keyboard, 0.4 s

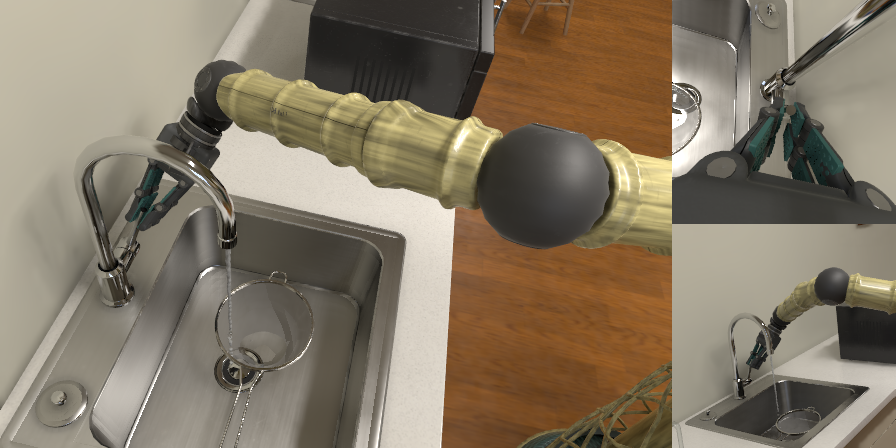R -211 682 580, -49 77 -40, -84 -31 43, 11. Camera 1719, 10 75 65, 99 -13 0

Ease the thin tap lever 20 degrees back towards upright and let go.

> w1 x11
